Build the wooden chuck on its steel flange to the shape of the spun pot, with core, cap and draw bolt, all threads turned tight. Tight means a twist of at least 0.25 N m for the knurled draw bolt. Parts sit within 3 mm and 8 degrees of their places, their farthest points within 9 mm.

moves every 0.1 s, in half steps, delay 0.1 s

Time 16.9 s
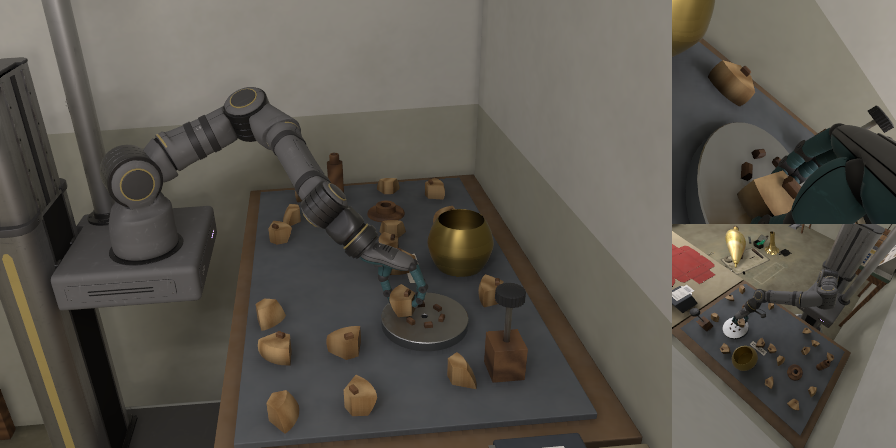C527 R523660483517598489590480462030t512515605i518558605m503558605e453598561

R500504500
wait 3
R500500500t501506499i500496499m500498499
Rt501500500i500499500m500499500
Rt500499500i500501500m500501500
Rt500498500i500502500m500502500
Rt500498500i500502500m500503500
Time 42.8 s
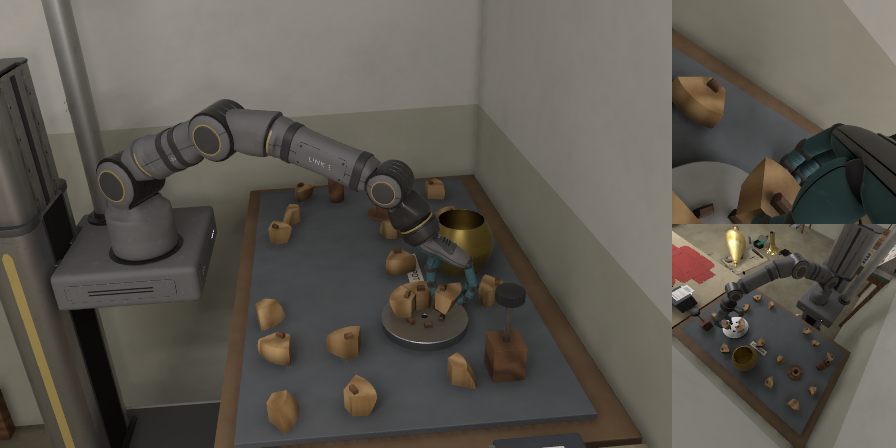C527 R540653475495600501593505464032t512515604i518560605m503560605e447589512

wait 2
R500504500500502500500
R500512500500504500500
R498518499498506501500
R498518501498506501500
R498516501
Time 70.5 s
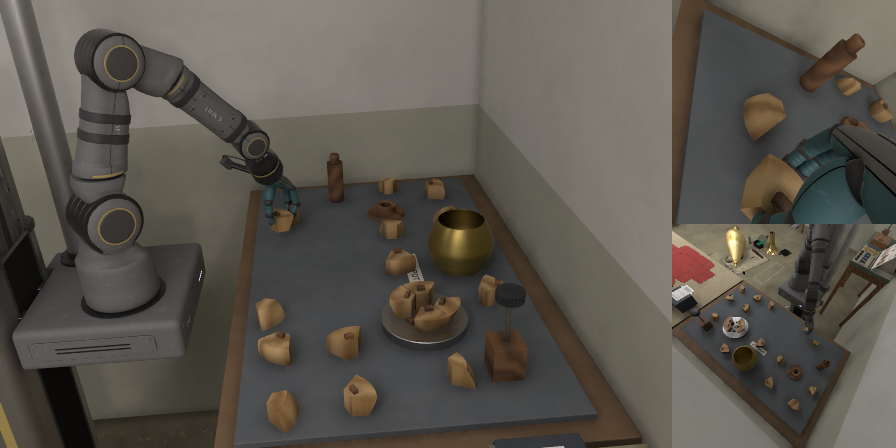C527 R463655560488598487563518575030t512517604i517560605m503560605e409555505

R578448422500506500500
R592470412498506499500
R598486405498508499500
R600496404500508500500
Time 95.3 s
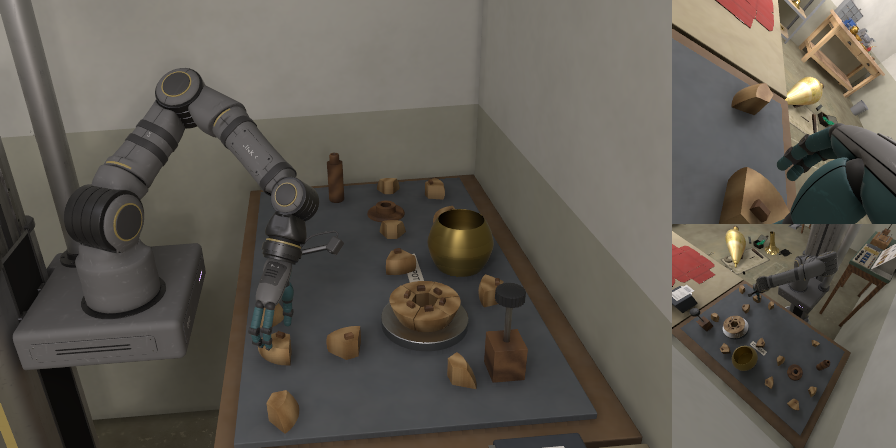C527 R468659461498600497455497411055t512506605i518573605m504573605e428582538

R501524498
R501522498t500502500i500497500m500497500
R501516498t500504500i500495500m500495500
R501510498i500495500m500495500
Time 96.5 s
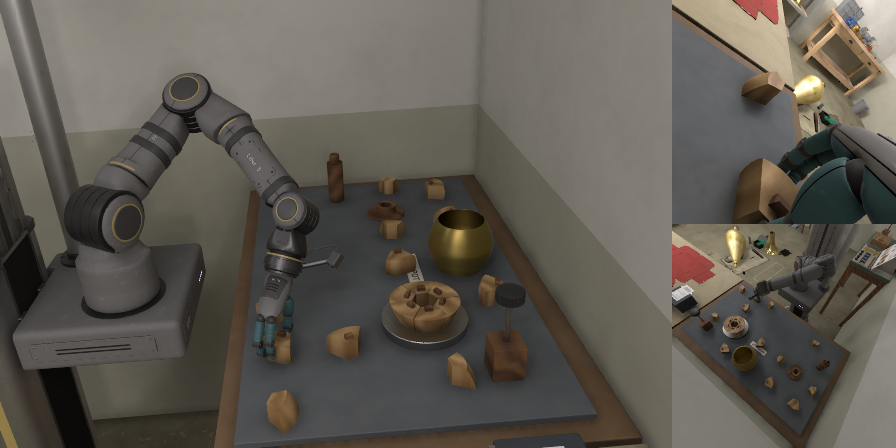C527 R468665461498600497455497411041t513510605i518564605m504563606e430584538

Rt501512498i500493499m500497499
Rt501512499i500492499m500495499
hold
R501498498
R501490498t501512498
R501480498
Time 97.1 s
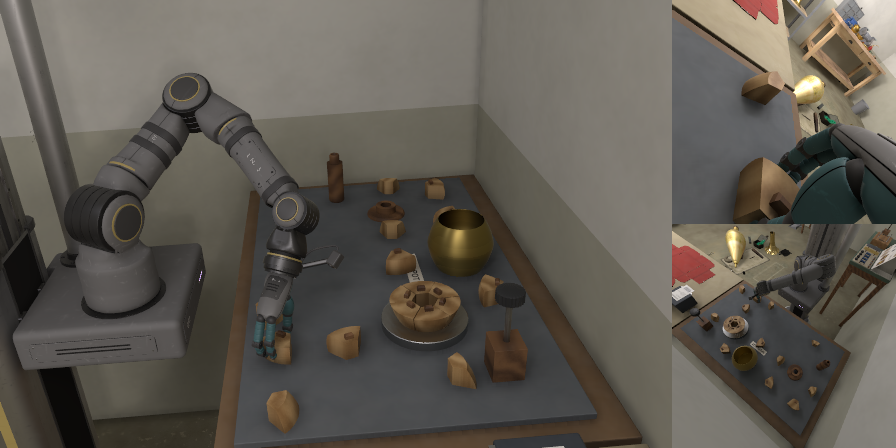C527 R468665461498600497455497411038t513512605i518563605m504563605e430584538

R504462499500498500500
R508444502500494500500
R515424504500484500500
R521416506500476500500e460470503
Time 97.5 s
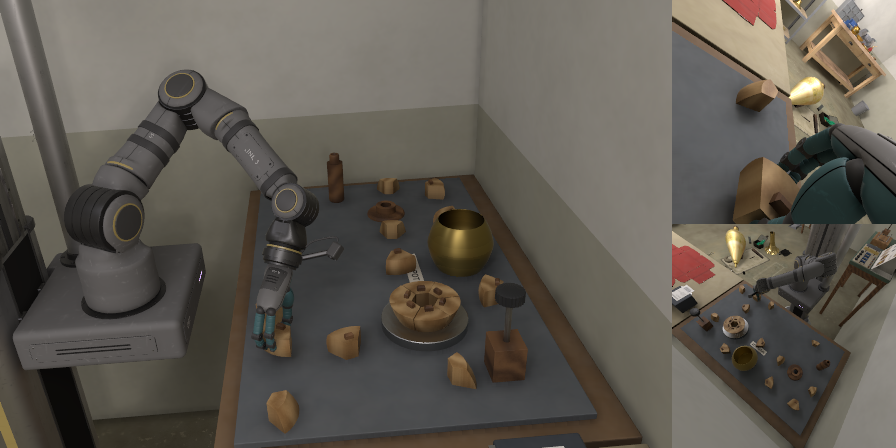C527 R469660461498600497456497410038t513512604i518563605m504563605e428582538

R531422509500466500500
R538438511500460500500
R542460514500454500500
R544478515500452500500
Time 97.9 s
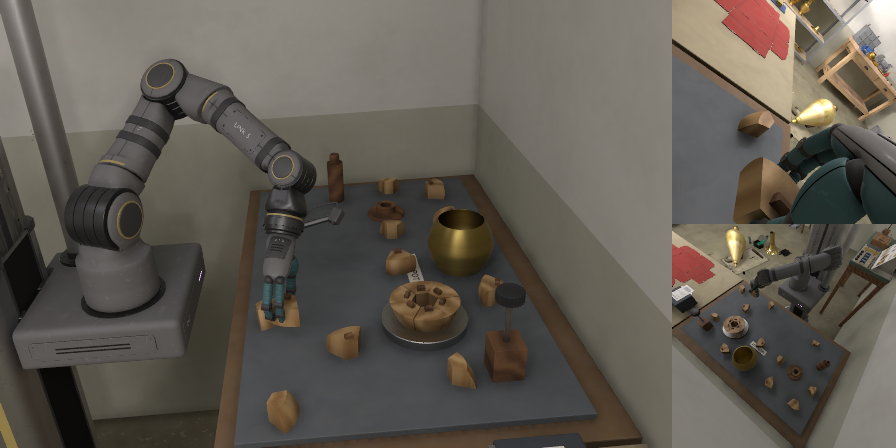C527 R473647463499600497472497404038t513512604i518563605m504563605e421577538

R546492515500452500500
R546496513500452500500
R546500515500452500500
R544500515500452500500
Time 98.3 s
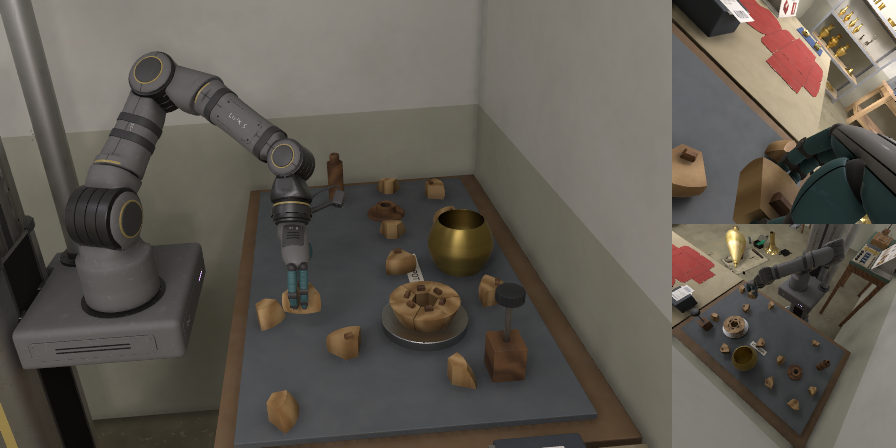C527 R481644465500600497500497400038t513512604i518563605m504563605e417573536

R544500515500452500500
R544500513500450500500
R544500513500450500500
R544500513501452498500
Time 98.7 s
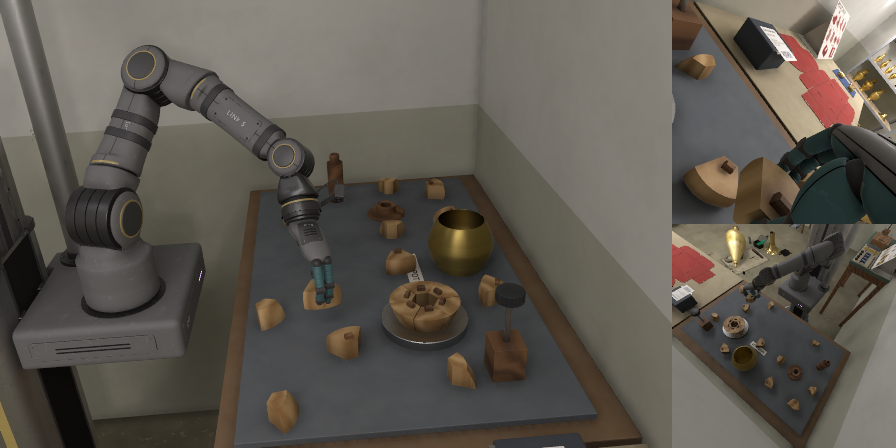C527 R488644468500600497528497404038t513512604i518563605m504563605e416569532

R544498515501452498500
R546498515501452498500
R546498515500450500500
R546500513500452500500
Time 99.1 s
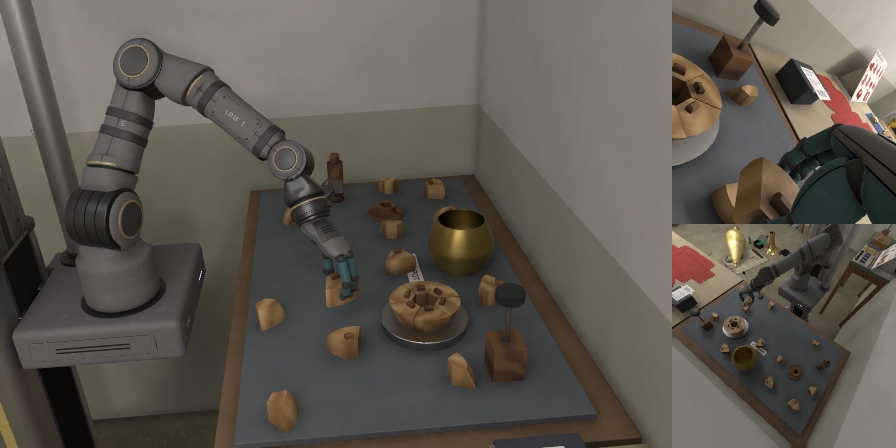C527 R495644470501600497551497414038t513512604i518563605m504563605e416565526

R544500513500452500500
R544500513501452498500
R544500515502450499500
R546498515502450499500
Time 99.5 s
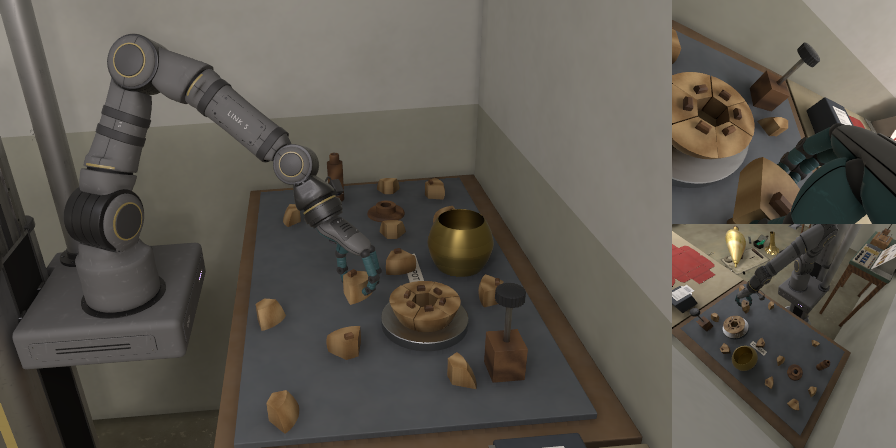C527 R503644473502600497576497435038t513512604i518563605m504563605e417561516

R546498515500452500500
R546498513500452500500
R544498515500452500500
R544498513502452499500
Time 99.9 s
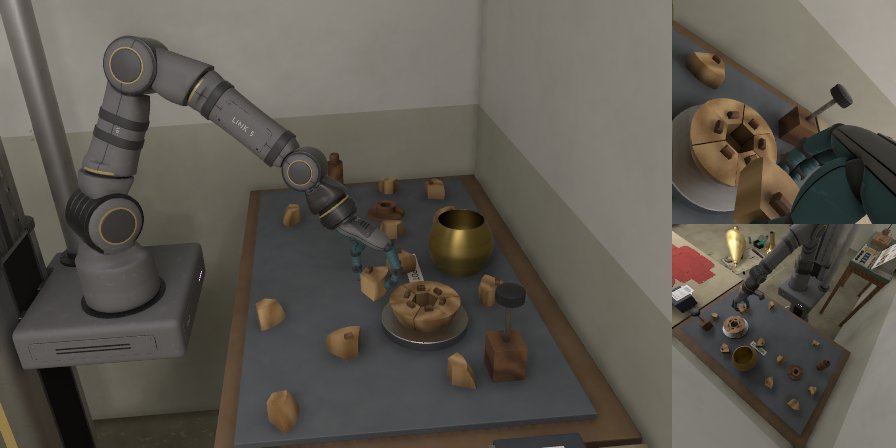C527 R511644476502600498591497459038t513512604i518563605m504563605e420559505

R544498515501452498500
R546498515501450498500
R546498515501450498500
R546498515502450501500
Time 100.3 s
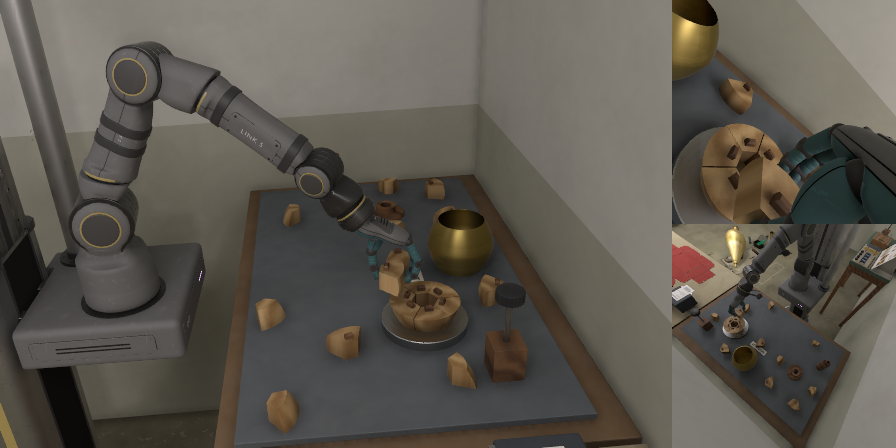C527 R517644478503600499598497483038t513512604i518563605m504563605e424559495

R544500515502450501500
R544500515500450500500
R544500515501452498500
R544500515501452498500
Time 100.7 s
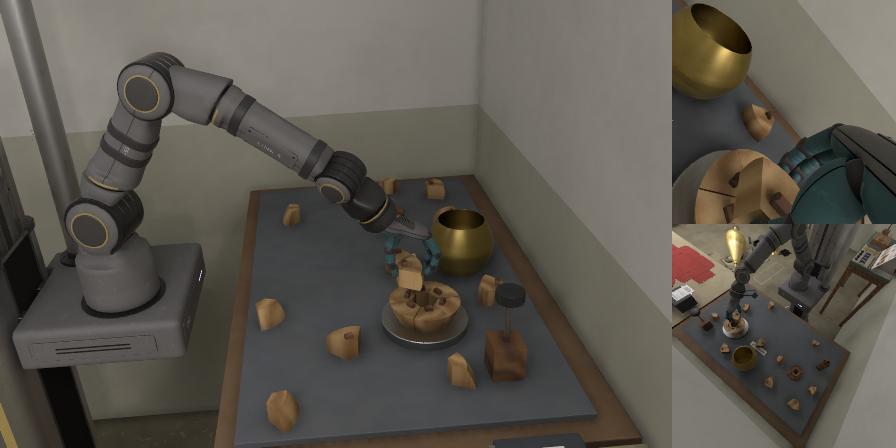C527 R526644481503600500599497516038t513512604i518563605m504563605e430563487

R544500515500452500500
R544500515500452500500
R540500512500456500500
R535500510500462500500
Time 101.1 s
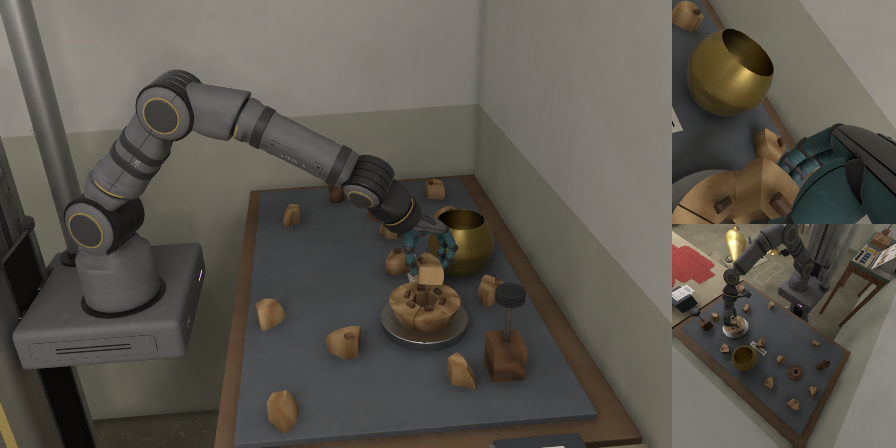C527 R533644483503600501592497540038t513512604i518563605m504563605e438570482

R525500507500472500500
R517500507502480499500
R510502503
R506504502
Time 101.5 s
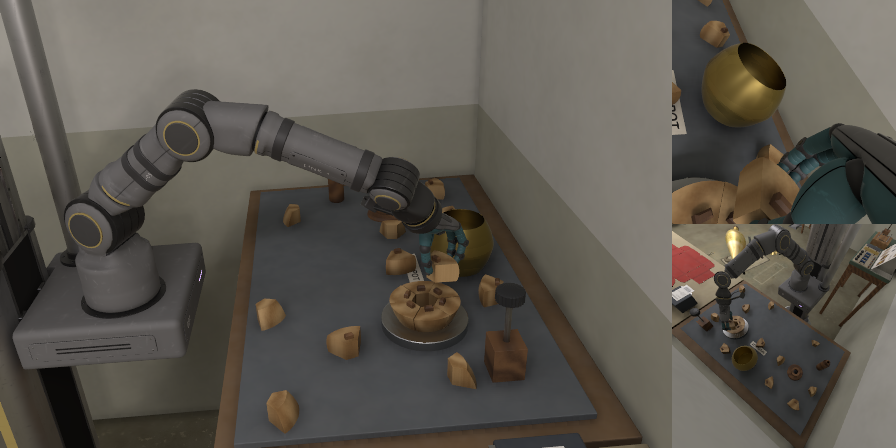C527 R539644485503600502580497559038t513512604i518563605m504563605e444576479

hold
R500502500
hold
hold
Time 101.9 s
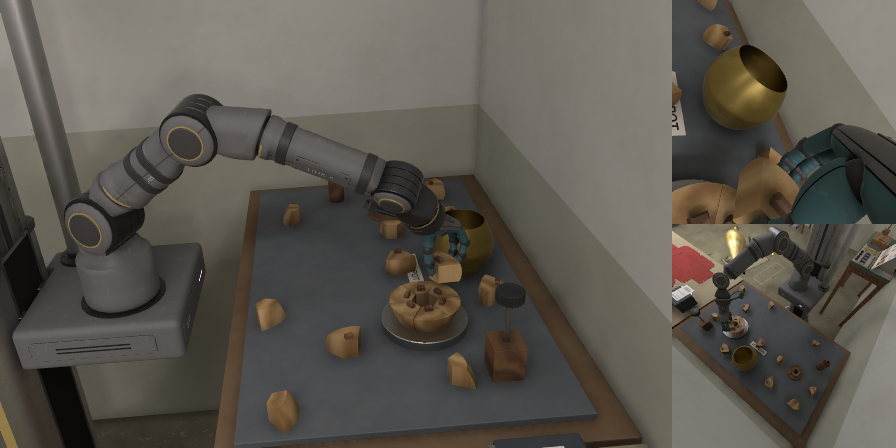C527 R539645485503600503579496561038t513512604i518563605m504563605e445577478

hold
R501506498498500499500
R501512498
R501518498
R501518498
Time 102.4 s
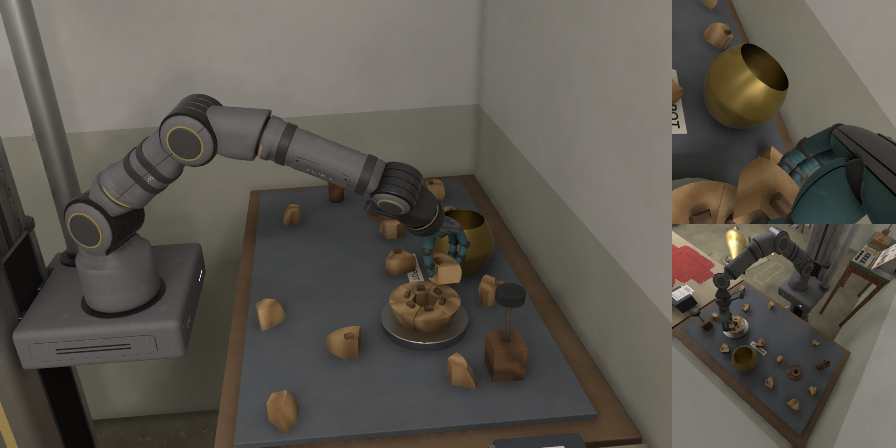C527 R539645485504600502579496561038t513512604i518563605m504563605e445578478

R501516498
R500514500
R500512500
R500512500
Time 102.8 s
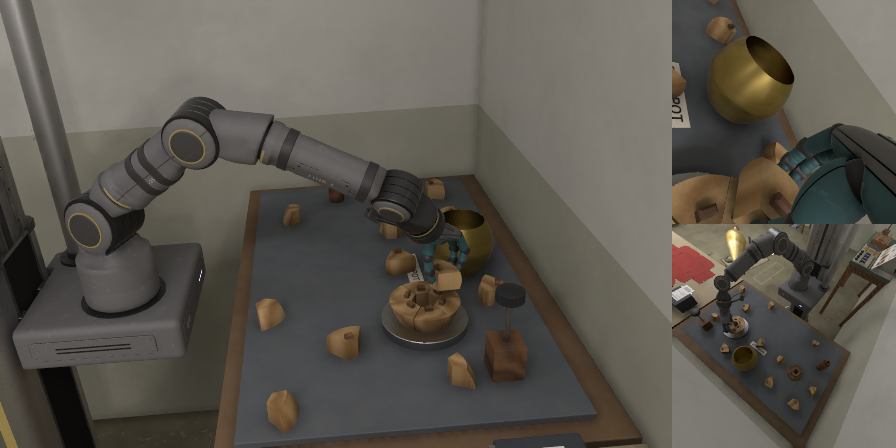C527 R539649485504600502579496561038t513512604i518563605m504563605e445579478

R500512500
R500512500
R500512500
R500510500
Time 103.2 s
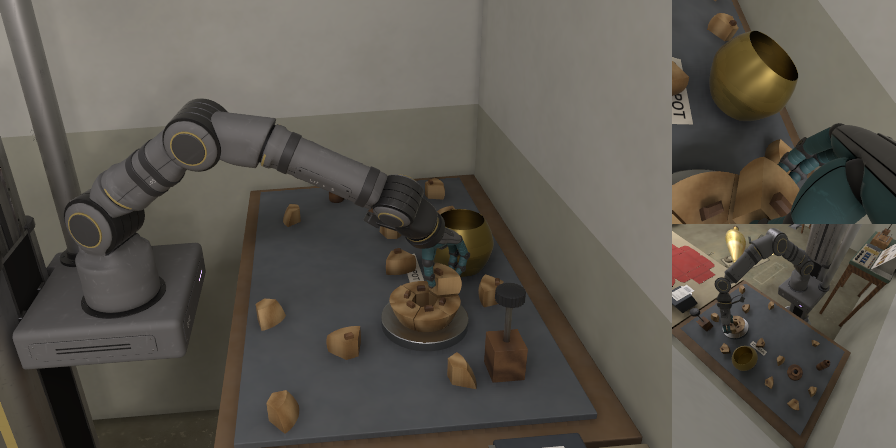C527 R539651485504600502579496561038t513512604i518563605m504563605e446579478

hold
R500502500
hold
hold
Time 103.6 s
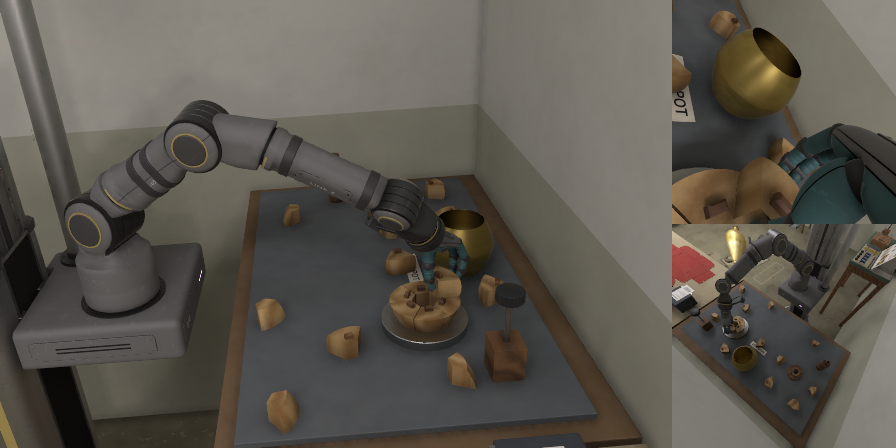C527 R539652485504600502579496561038t513512604i518563605m504563605e446580478

Rt500506499i499496499m500497499
Rt500499500i500499500m500499500
R501498498i500501500m500501500
Rt500499500i500502500m500502500
Rt500499500i500503500m500503500
R500498500t500498500i500503500m500503500
R500492500t500494500i500508500m500509500
R500484500t500495500
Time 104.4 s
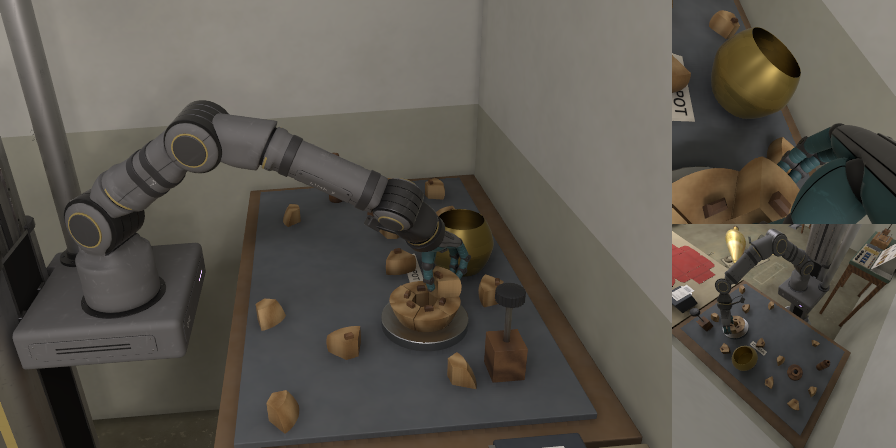C527 R539652485504600502579496561044t513509604i518566605m504566606e446580477

R500468500t500497500
R498456499
R496450499500498500500
R491456495498494499500t500501500
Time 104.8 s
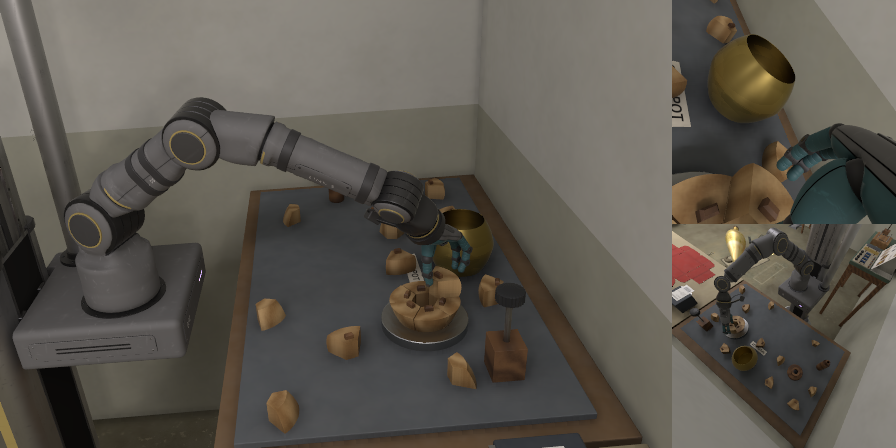C527 R539648485504600502579496561055t513505604i518573605m504573605e445578478

R484472491498486499500
R475486485497478497500
R464496479497468497500
R457498477495460496500
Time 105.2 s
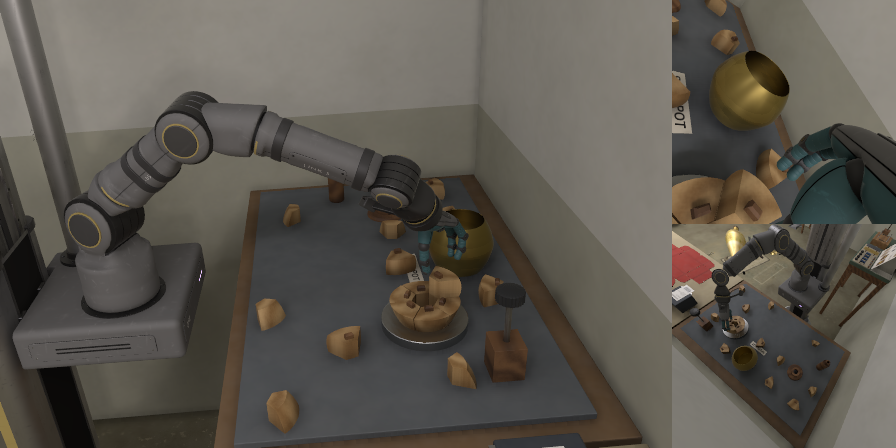C527 R538642484504600501576496564055t513506604i518573605m504573605e443576478

R451498476495456495500
R449498475495454495500
R448500473495454495500e484494483
R448500473495454495500e487496486
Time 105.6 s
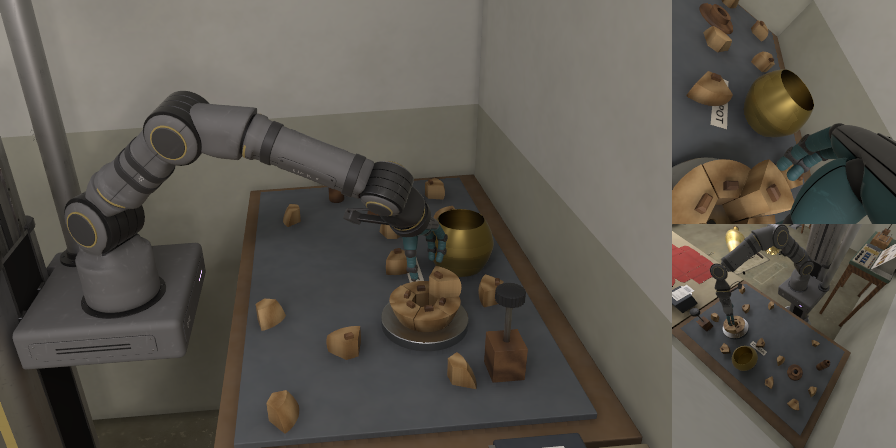C527 R531642480507600499560496580055t513506604i518573605m504573605e440575473

R448500473495454495500
R448498473498454493500
R448500471498454493500
R448500471498454493500
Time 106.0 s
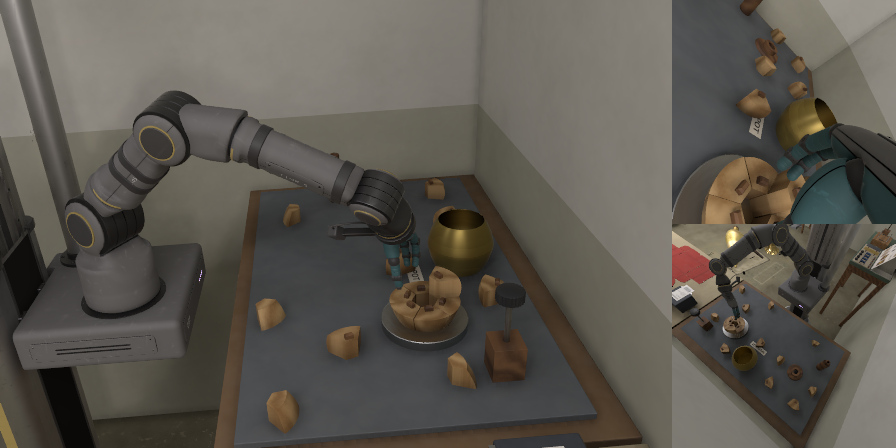C527 R522642476511599499536497593055t513506604i518573605m504573605e438574471

R448500473498454493500
R448500473498454493500
R448500473500454494500
R449504473500454494500
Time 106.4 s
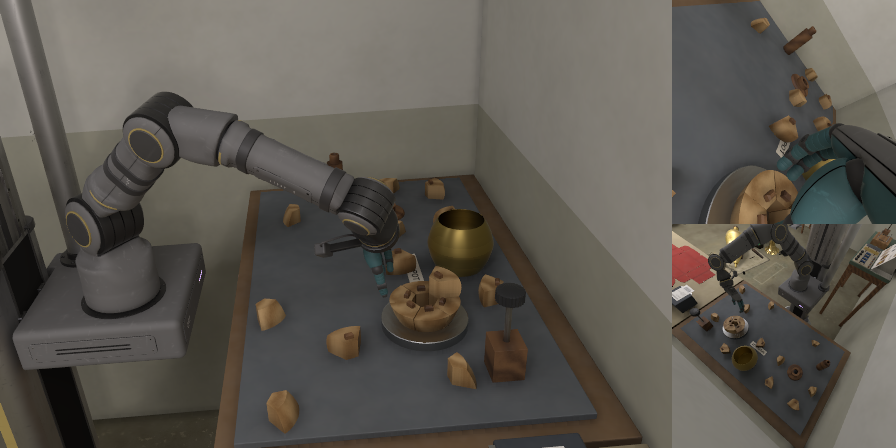C527 R512642471516599502506497600055t513506604i518573605m504573605e435573468

R450512471500454494500
R450524471500456494500
R454542472502458494500
R459556476502464494500
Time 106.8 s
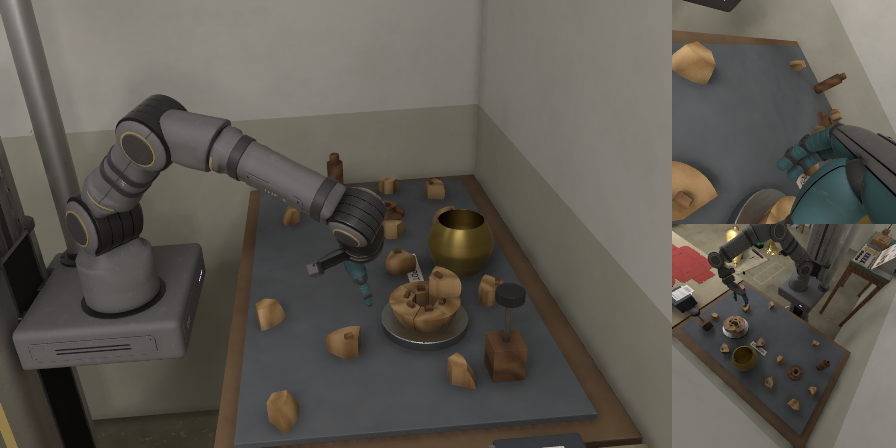C527 R503643466519598506479498598055t513506604i518573605m504573605e434574465

R468564482501472496500
R477562487501480496500
R488548492501488498500
R495532496
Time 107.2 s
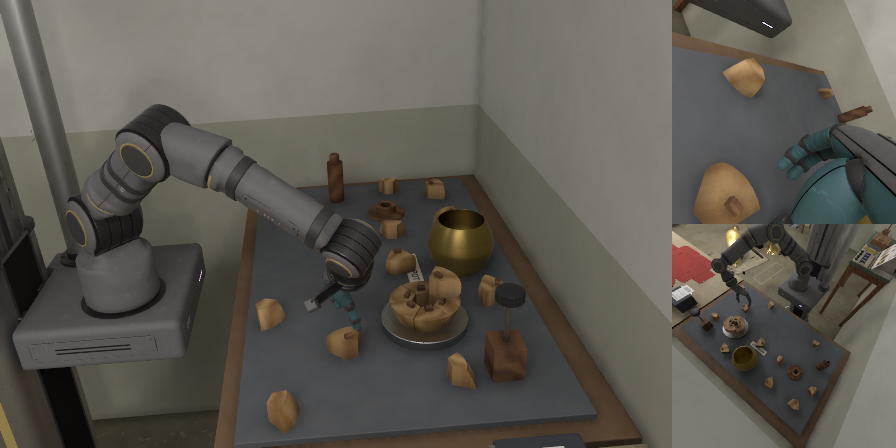C527 R497652463521597511462498593055t513506604i518573605m504573605e434576462

R498516499
hold
hold
hold
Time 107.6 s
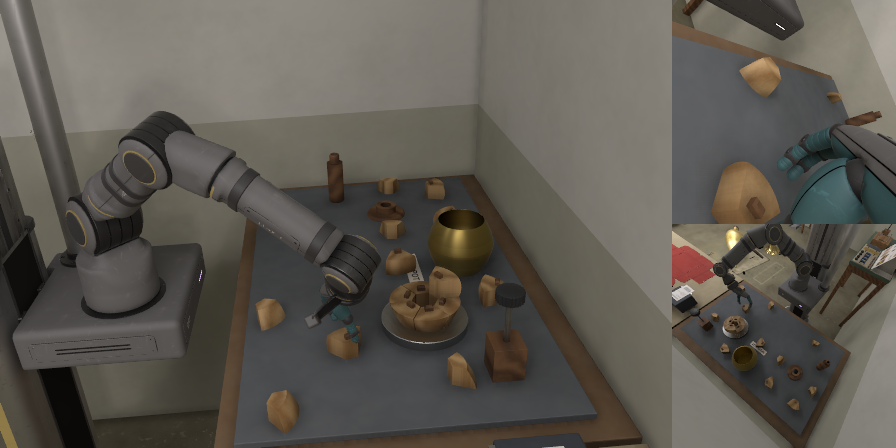C527 R496658462521597512459498591055t513506604i518573605m504573605e435578461

R501510502
R501520504
R501528504
R499526502
R500524500
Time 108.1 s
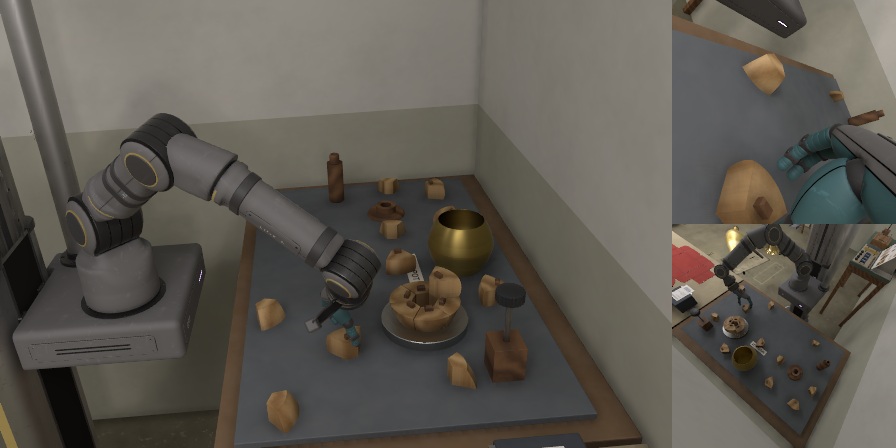C527 R496660463521597512459498591055t513506604i518573605m504573605e436579460

R500520500t500503500i500497500m500497500
R500516500t500506500i500495500m500495500
R500510500i500495500m500495500
Rt500505500i500495500m500495500
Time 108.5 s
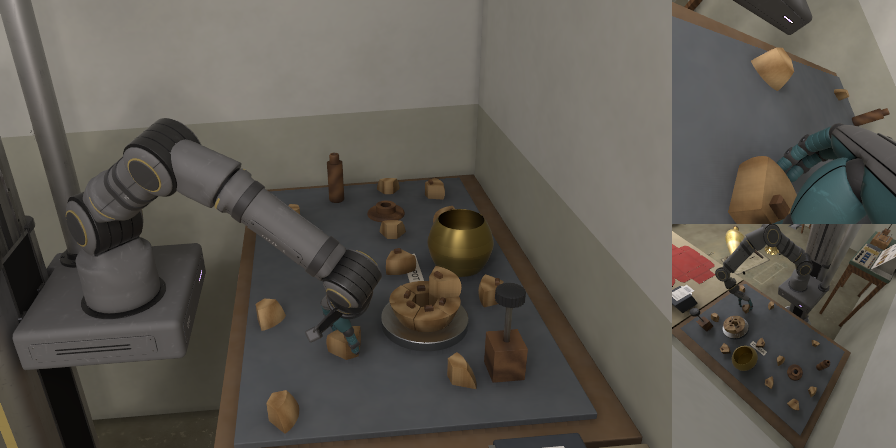C527 R496664463521597512459498591052t513507604i518572605m504572605e437581460

Rt500504500i500495500m500495500
R500500500t500504500i500495500m500495500
Rt500499500i500499500m500495500
Ri500501500m500497500
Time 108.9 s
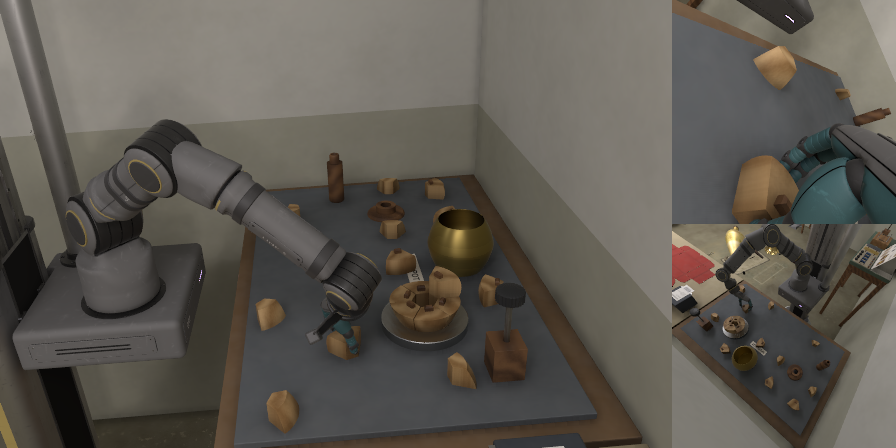C527 R496665463521597512459498591041t513512604i518565605m504565606e437581460

Rt500504500i500498500m500499500
Rt501510499i500494499m500499499
Rt501514498i500492499m500498499
Rt501512499m500497499
Rt500512498i499492499m500495499
hold
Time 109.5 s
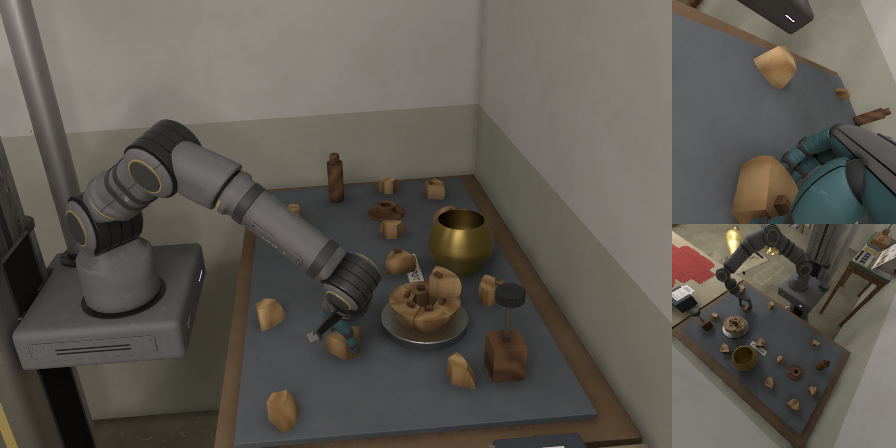C527 R496665463521597512459498591038t513513604i518564605m504564605e437581460

R500498500
R500492500
R500484500
R503466503
R510450509500502500500
R522428519500506500500
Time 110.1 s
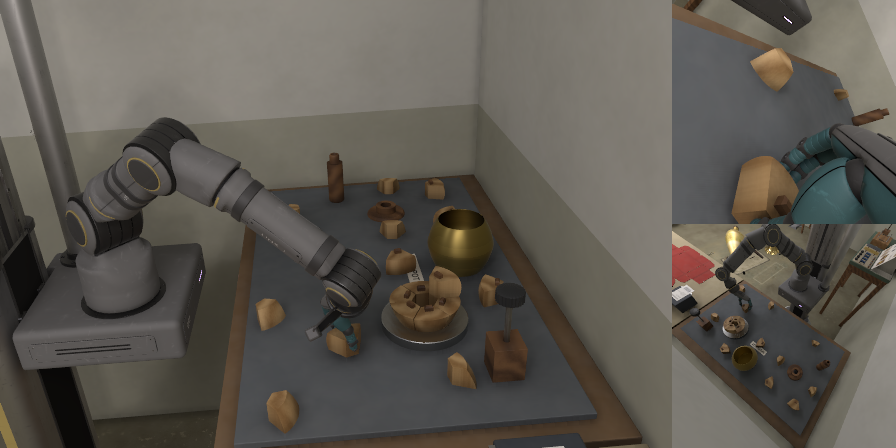C527 R496663463521597512459498591038t512513604i517564605m503564605e436580460

R537414531500510500500
R553408546500514500500
R567412558500516500500
R578428568500520500500
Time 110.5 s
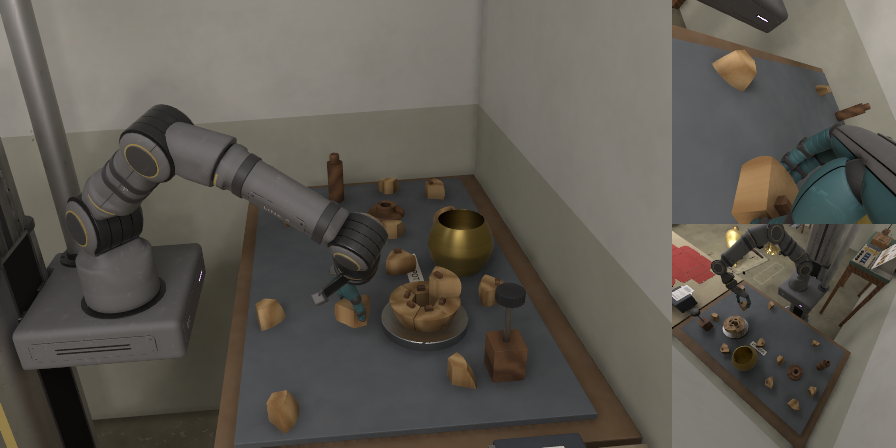C527 R501649467521597511463498593038t512513604i517564605m503564605e435576464

R587442575502522501500
R590464578502524501500
R588478577502522501500
R579490566501520498500
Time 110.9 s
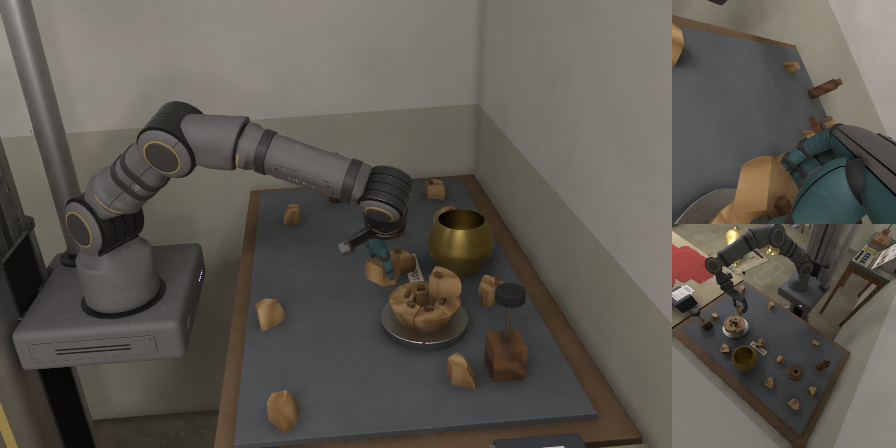C527 R513639478522597508473498596038t512513604i517564605m503564605e440578469

R563496555501516498500
R545498538501512498500
R530500525500508500500
R517502513
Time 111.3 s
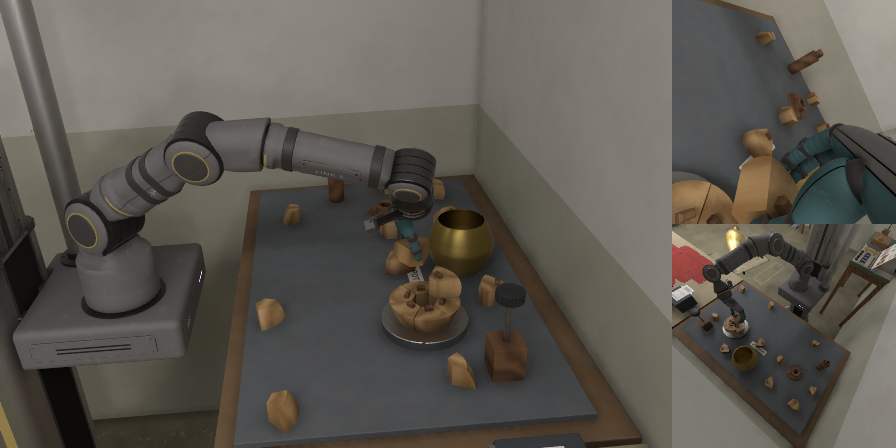C527 R526638489523597506484497599038t512513604i517564605m503564605e447583473

R507504504
R502504501
R498502499501500498500
hold
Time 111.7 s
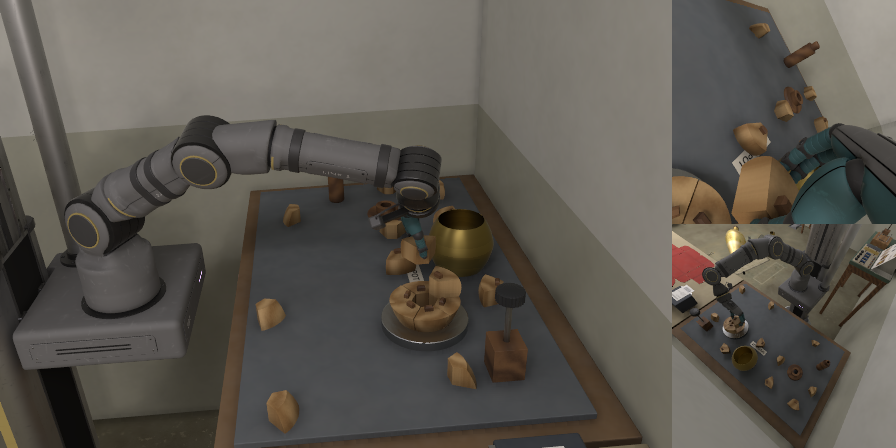C527 R529638491523597505487498599038t512513604i517564605m503564605e448585474

hold
hold
R501510498500502500500
R499520498
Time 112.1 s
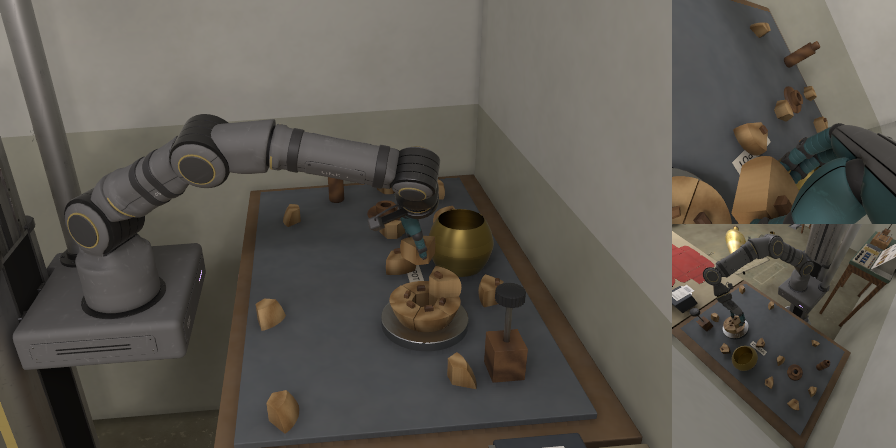C527 R529638491523597506487498599038t512513604i517564605m503564605e448584474

R499528496
R498530493
R500528492
R500528492
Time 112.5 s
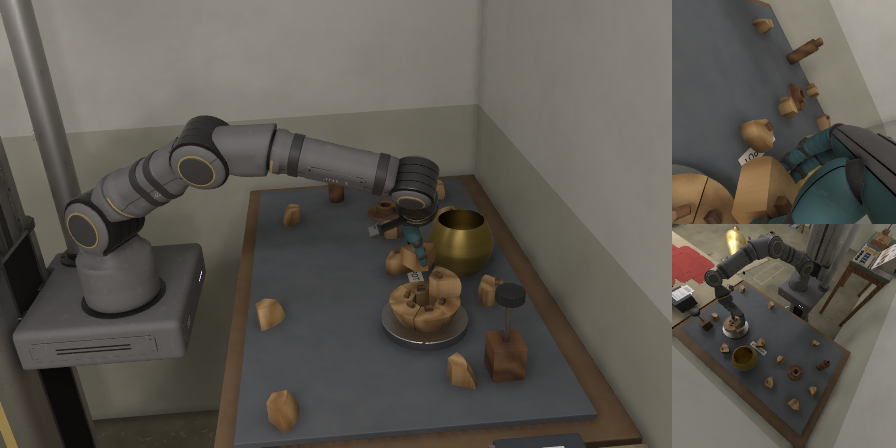C527 R529642491523597505488497599038t512513604i517564605m503564605e448585473

R500524494
R499522496
R499518498
R501516498
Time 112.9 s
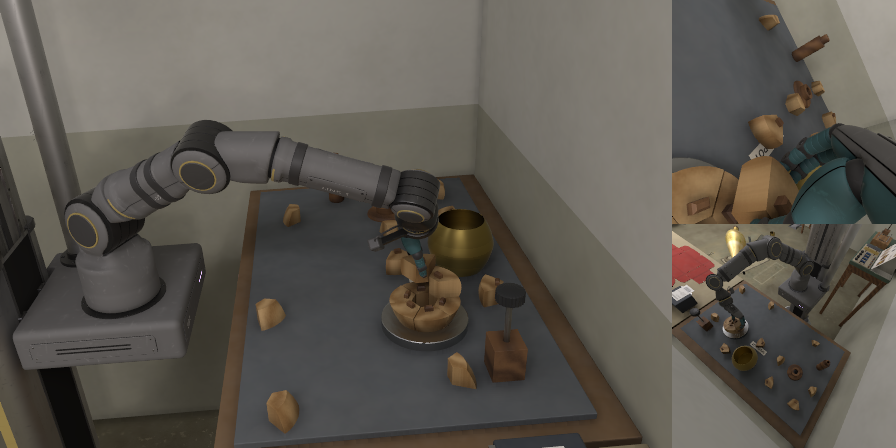C527 R529647489523597505488497599038t512513604i517564605m503564605e449586472

R501514498
R500512500
R500512500
R500510500
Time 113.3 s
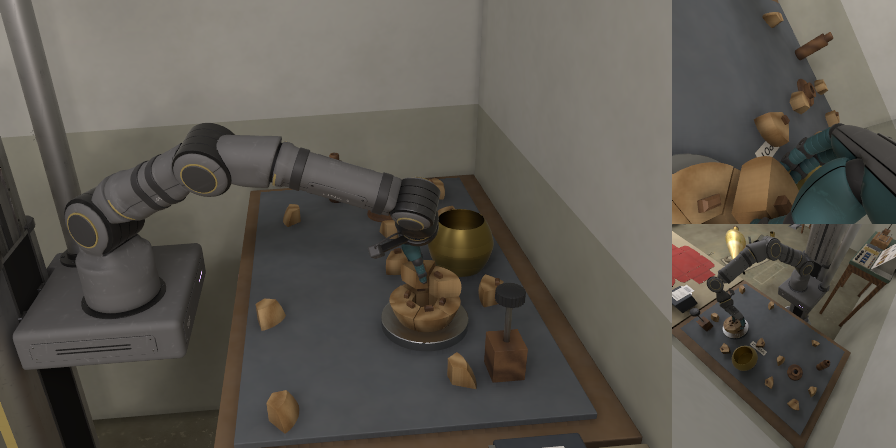C527 R529650489523597505488498599038t512513604i517564605m503564605e449587472

R500510500
R500510500
hold
hold
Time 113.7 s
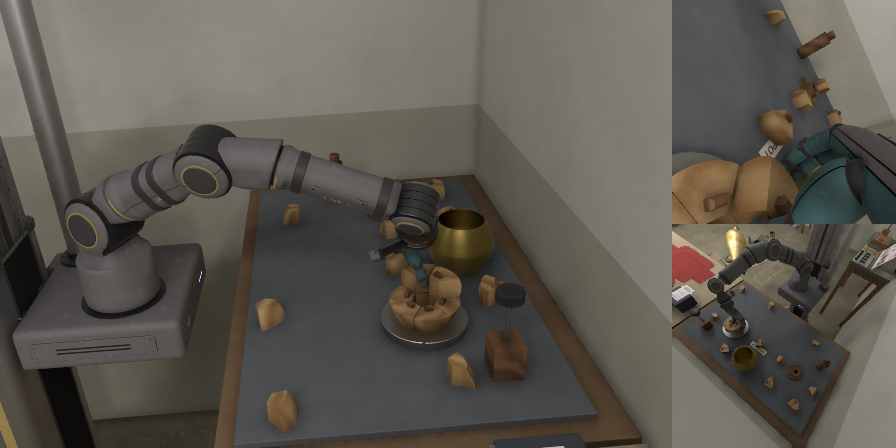C527 R529651489523597505488498599038t512513604i517564605m503564605e449588472

hold
Rt501509499i500494499m500497499
Rt500503500i500498500m500499500
R500498500t500499500i500501500m500501500
Rt500499500i500501500m500501500
Rt500498500i500502500m500502500
Rt500498500i500503500m500503500
R500492500t500494500i500506500m500506500
R500484500i500506500m500507500
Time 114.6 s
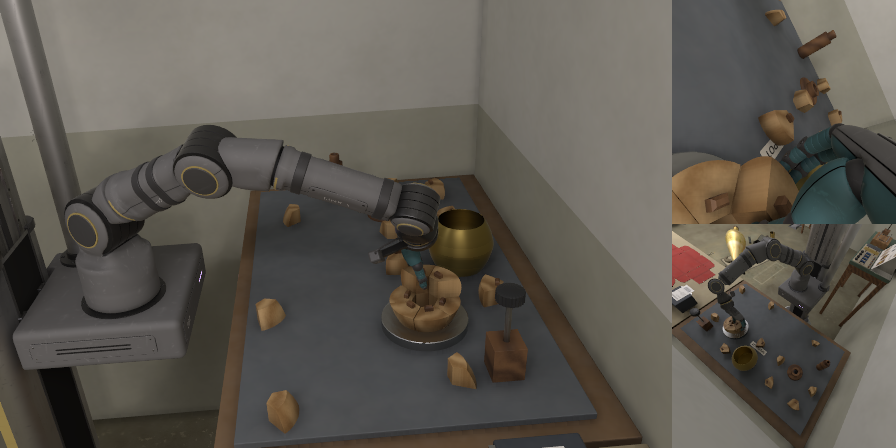C527 R529652489523597505488498599043t512511604i518566605m503566605e449588472

R500466500
R500450500500502500500
R502440501500504500500i500501500
R506440502499508502500
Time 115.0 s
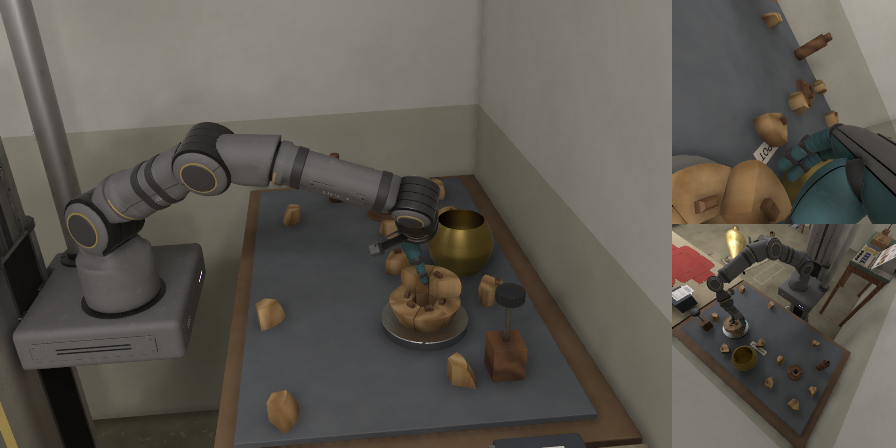C527 R529647489523597505488498599054t512506604i518572605m503573605e449586472

R510452501501516504500
R516468502500524506500
R522484504500532508500
R527494506499538510500
